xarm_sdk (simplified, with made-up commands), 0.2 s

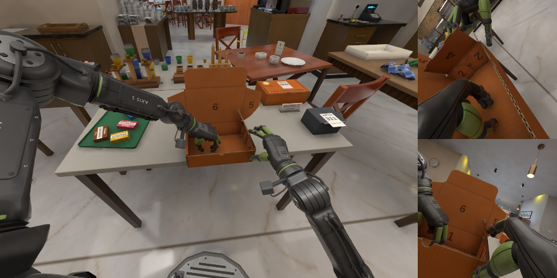R 475 -108 890, 64 42 -64, 69 5 72, 78, tips 15 4 127, 22 96 127, 6 97 126, -10 40 63, -21 39 57. L 506 56 818, 13 1 -99, -25 97 -2, 25, tips 15 -26 124, 23 -66 125, 6 -67 125, -10 -40 66, -21 -39 59. Base. Head 6 45. Camera 99 8 1283, 70 7 -71, 10 -99 0
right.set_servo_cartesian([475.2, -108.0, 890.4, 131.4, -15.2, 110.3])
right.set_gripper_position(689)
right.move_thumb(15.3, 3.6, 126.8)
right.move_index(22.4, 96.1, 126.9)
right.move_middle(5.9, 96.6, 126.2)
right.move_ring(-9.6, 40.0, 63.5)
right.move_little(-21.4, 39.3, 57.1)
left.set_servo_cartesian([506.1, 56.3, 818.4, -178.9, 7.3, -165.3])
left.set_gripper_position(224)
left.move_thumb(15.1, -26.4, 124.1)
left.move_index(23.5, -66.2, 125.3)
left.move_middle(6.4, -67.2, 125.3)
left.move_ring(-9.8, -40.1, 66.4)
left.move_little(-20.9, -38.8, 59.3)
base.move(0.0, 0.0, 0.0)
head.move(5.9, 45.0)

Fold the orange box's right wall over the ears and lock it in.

right.set_servo_cartesian([483.1, -104.0, 886.5, 124.6, -12.7, 114.5])
right.set_gripper_position(335)
right.move_thumb(16.3, 31.6, 126.8)
right.move_index(22.4, 78.1, 126.9)
right.move_middle(5.9, 83.6, 125.1)
right.move_ring(-9.6, 40.0, 60.5)
right.move_little(-20.4, 40.3, 55.0)
left.set_servo_cartesian([504.4, 58.1, 808.0, -180.0, 7.1, -165.5])
left.set_gripper_position(281)
left.move_thumb(15.2, -25.4, 124.3)
left.move_index(24.7, -77.1, 127.2)
left.move_middle(6.4, -66.9, 125.2)
left.move_ring(-9.9, -40.2, 66.1)
left.move_little(-21.3, -39.7, 59.1)
head.move(5.8, 45.0)
